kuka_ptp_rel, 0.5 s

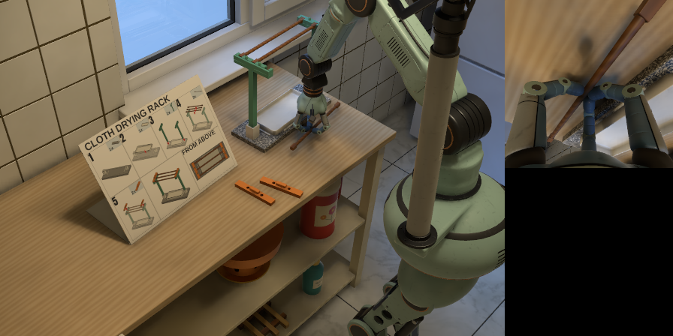R joints 10 47 104 2 25 -21, 479 -86 22, 0 0 -100, 99 17 0, 6, tips 0 -17 132, 4 5 131, -9 5 130. Torso joints 317. Base. Camera -475 1180 1289, 51 -54 -67, -72 -69 0

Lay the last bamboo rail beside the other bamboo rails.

PTP_REL {A1 -0.34, A2 -4.98, A3 1.58, A4 -0.22, A5 3.30, A6 1.41}
GRIP(0.0)
